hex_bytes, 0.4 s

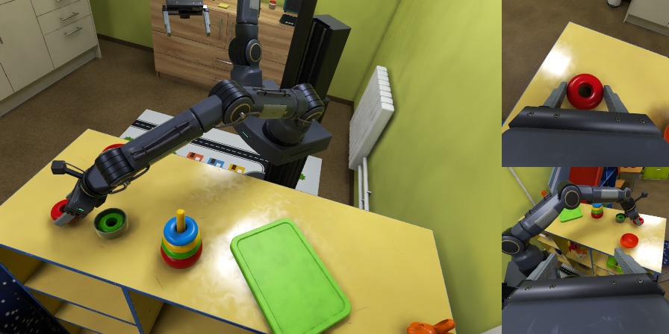R -141 375 943, 25 55 -80, -96 5 -27, 110. L -381 674 453, -67 75 -5, -7 0 100, 70. Camera 705, 10 70 70, 99 -15 0

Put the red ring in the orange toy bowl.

800800800800800800000974A065146AA835945689
